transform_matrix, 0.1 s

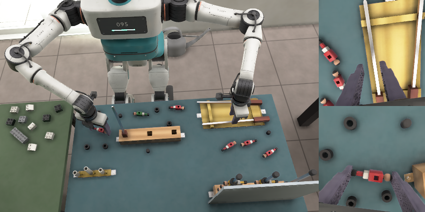R 475 -148 739, 0 0 -100, 31 95 0, 82. L 449 483 785, 0 7 -100, -100 -6 0, 34. Base. Camera 943 182 1835, -47 -3 -88, 1 100 -4
right matrix: -0.950 0.313 0.001 0.475 0.313 0.950 0.004 -0.148 0.000 0.004 -1.000 0.739; gripper: 0.082
left matrix: 0.065 -0.998 -0.002 0.449 -0.996 -0.065 0.069 0.483 -0.069 -0.002 -0.998 0.785; gripper: 0.034
base: 0.000 0.000 0.000

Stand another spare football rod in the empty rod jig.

right matrix: -0.889 0.457 0.001 0.475 0.457 0.889 0.005 -0.148 0.001 0.004 -1.000 0.740; gripper: 0.072
left matrix: 0.064 -0.998 -0.015 0.441 -0.979 -0.066 0.193 0.538 -0.193 0.003 -0.981 0.783
